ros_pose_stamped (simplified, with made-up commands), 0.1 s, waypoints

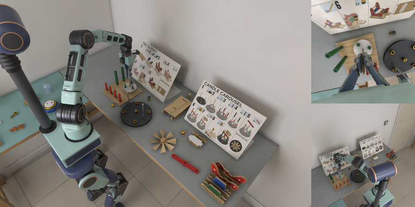R 547 234 154, -1 0 -100, 3 -100 0, 7. Base. Camera -142 -784 1148, 47 50 -73, 73 -68 0
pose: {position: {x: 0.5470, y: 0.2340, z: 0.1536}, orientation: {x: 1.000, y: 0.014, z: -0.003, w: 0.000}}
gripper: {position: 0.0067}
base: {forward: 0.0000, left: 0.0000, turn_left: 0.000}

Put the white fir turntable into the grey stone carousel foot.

pose: {position: {x: 0.5461, y: 0.2313, z: 0.2036}, orientation: {x: 1.000, y: 0.011, z: 0.001, w: 0.001}}
gripper: {position: 0.0005}
base: {forward: -0.0003, left: 0.0006, turn_left: 0.000}
